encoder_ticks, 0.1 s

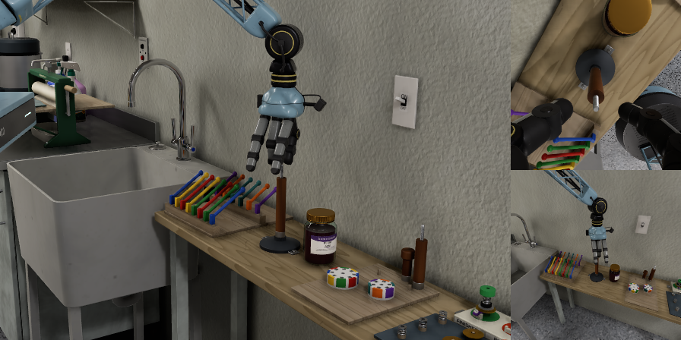R joints -40 51 -39 94 39 50 103, 761 164 222, 0 -1 -100, -47 -88 1, 51, tips 0 -38 176, 30 115 165, 0 36 178, -30 114 165. Torso joints 602. Camera 579 -1423 612, 7 96 -25, 100 -7 1
1597,2626,1604,3113,2491,2617,3223,51,0,-38,176,30,115,165,0,36,178,-30,114,165,602

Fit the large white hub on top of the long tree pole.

1599,2609,1595,3109,2476,2635,3180,72,0,-50,176,30,123,158,0,48,178,-30,123,158,602
